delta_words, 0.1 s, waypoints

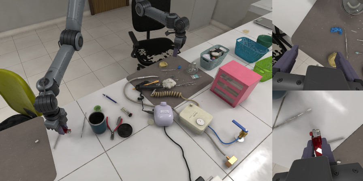R -366 749 434, 0 100 0, -21 0 -98, 22. L 293 716 1058, 0 100 0, -40 1 -92, 94. Base. Camera 1593, 0 73 68, 100 1 0

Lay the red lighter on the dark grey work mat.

R near 1 tipaway 0 close 22 L right 0 tipaway 0 B536556400
